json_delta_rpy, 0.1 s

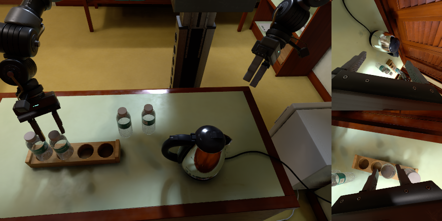R 617 -613 967, 45 20 -87, 41 -91 0, 48. L 557 11 1107, 51 -47 -72, 43 -58 69, 110. Camera 998 -328 1568, -59 11 -80, 10 99 5

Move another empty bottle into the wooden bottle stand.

{"right": {"position": {"x": -4.2, "y": 10.0, "z": 11.0}}}
